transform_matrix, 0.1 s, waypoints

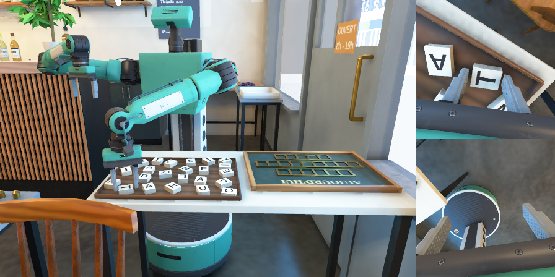R 387 -301 254, 0 0 -100, -18 -98 0, 110. L 723 72 30, 0 0 -100, 55 -84 0, 52. Base. Camera 1423 530 429, -92 -25 -30, -26 97 -1
right matrix: 0.983 -0.184 0.000 0.387 -0.184 -0.983 0.003 -0.301 -0.001 -0.003 -1.000 0.254; gripper: 0.110
left matrix: 0.837 0.547 0.001 0.723 0.547 -0.837 0.004 0.072 0.002 -0.003 -1.000 0.030; gripper: 0.052
base: 0.000 0.000 0.000

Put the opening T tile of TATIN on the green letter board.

right matrix: 0.984 -0.178 -0.005 0.387 -0.178 -0.984 -0.003 -0.301 -0.004 0.003 -1.000 0.254
left matrix: 0.837 0.547 0.002 0.723 0.547 -0.837 0.004 0.073 0.004 -0.002 -1.000 0.028; gripper: 0.032
